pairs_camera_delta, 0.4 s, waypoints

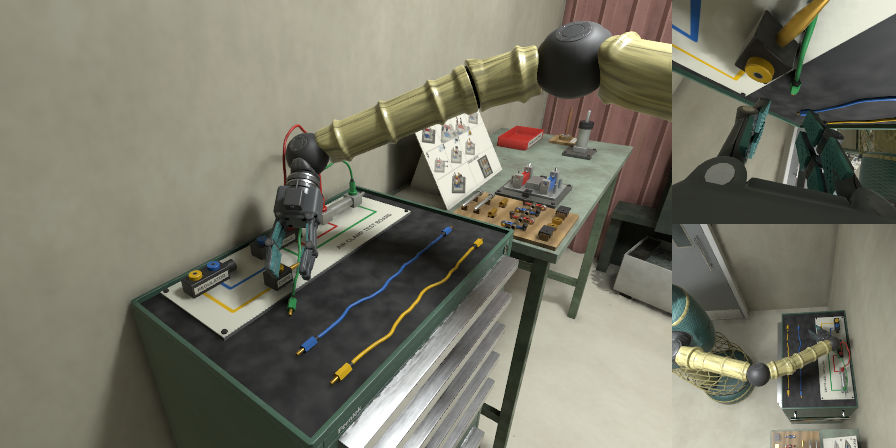R -82 73 744, -11 91 -40, 99 5 -16, 46. Base. Camera 486, -3 -88 -47

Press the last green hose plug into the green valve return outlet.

position x=+6 y=+33 z=-5 rotation rx=+17.6 ry=-8.3 rz=-0.1 grip=-20 | base forward=+0 left=+0 turn_left=+0.0
